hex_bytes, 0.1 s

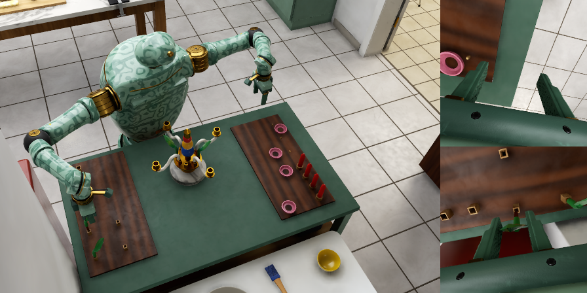R -405 1377 774, -1 100 1, 39 1 -92, 34. L 241 1386 1413, 0 100 0, -38 0 93, 70. Base. Camera 1509, 3 78 63, 100 -4 0

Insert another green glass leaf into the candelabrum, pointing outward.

8467DD72F8018027C6C608008008008008008005C2800800800
